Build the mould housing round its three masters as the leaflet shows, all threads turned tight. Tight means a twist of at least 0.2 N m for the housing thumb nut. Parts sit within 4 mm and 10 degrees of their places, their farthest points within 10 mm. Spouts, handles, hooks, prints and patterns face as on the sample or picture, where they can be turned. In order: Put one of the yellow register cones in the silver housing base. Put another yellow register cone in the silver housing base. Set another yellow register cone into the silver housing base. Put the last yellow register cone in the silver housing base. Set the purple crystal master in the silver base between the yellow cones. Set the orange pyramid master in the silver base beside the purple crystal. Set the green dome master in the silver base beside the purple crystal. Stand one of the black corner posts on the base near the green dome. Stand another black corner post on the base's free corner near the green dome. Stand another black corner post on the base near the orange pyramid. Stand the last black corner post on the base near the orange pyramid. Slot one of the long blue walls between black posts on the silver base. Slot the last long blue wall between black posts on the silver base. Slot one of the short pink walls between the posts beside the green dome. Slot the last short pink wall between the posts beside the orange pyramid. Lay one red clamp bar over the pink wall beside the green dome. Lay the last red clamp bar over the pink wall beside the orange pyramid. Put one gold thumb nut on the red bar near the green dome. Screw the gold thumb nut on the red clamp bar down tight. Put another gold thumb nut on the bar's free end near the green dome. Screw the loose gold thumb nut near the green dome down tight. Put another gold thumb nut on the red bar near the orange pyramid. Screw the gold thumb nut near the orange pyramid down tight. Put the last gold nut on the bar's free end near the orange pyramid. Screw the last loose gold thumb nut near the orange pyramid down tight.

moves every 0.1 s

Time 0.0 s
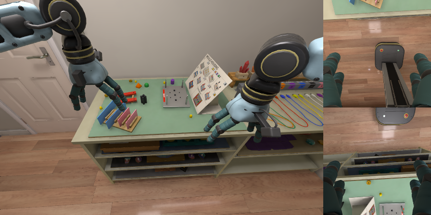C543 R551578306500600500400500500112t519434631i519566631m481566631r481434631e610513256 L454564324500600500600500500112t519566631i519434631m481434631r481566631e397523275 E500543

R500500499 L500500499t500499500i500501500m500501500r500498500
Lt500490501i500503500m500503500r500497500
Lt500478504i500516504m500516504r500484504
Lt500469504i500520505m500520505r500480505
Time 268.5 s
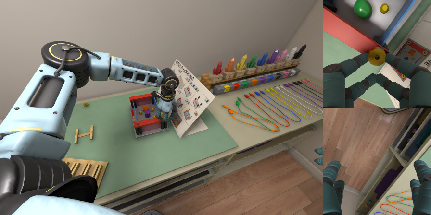C545 R619583277500600500424500565112t519434631i519566631m481566631r481434631e617524200 L506622353500600500562500578021t518518630i519481631m481494627r481504626e439540326 E527545

L493500496501534500500
L493500497500534500500
L493500498500533500500
L493500498500533500500
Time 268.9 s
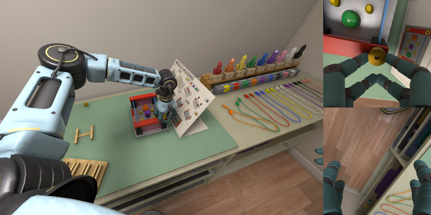C545 R619583277500600500424500565112t519434631i519566631m481566631r481434631e617524200 L505622352500600500591500542021t518518630i519481631m481494627r481504626e437541326 E527545

L493500499500534500500e495500499
L493500499500534500500
L493500500500534500500
L493500501500533500500
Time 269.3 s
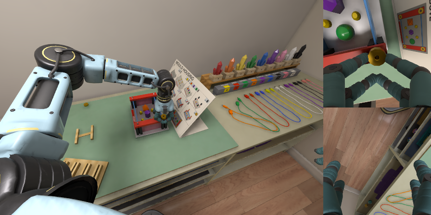C545 R619583277500600500424500565112t519434631i519566631m481566631r481434631e617524200 L503622351500600500600500507021t518518630i519481631m481494627r481504626e435541326 E527545

L493500501500533500500
L493500502500534499500
L493500502501534499500
L493500503501534500500
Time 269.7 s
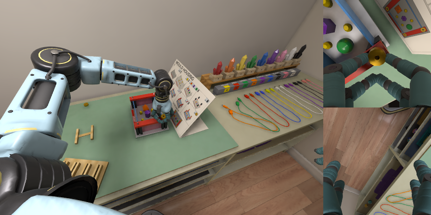C545 R619583277500600500424500565112t519434631i519566631m481566631r481434631e617524200 L501622352501600500592500461021t518518630i519481631m481494627r481504626e433543326 E527545

L494500503500533500500
L494500504500533500500e499501500
L495499505500534500500e500500500
L495499505500534500500
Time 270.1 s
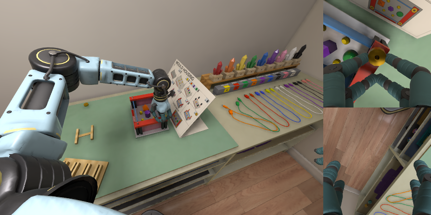C545 R619583277500600500424500565112t519434631i519566631m481566631r481434631e617524200 L499622353500600500568500427021t518518630i519481631m481494627r481504626e432543326 E527545

L496500505500534500500
L497500505500533500500
L497499505501533500500
L498499506501534500500
